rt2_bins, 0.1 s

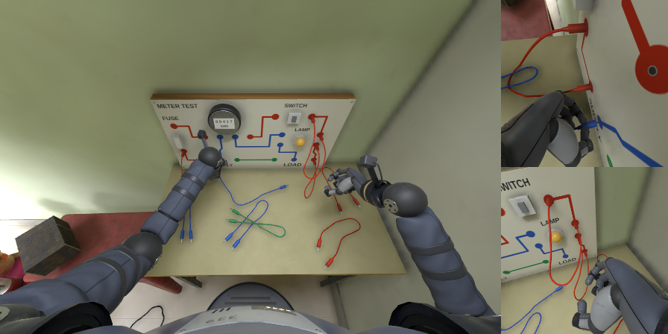R 449 -242 193, 21 62 -76, 85 -50 -17, 16, tips 17 25 106, 18 69 107, 7 44 74, -10 41 66, -21 39 59. L 638 125 56, 56 -49 -67, 4 -79 61, 1, tips 17 -34 106, 19 -56 108, 6 -45 63, -10 -43 56, -22 -42 51. Base. Head 0 52. Camera 125 0 694, 62 0 -78, 0 -100 0

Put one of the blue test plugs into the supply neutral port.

0 128 128 128 128 128 128 211 128 128 128 128 128 128 128 128 128 128 128 128 128 128 128 129 128 129 128 128 128 255 128 128 128 128 128 128 128 128 128 128 128 128 128 128 128 128 128 128 128 128
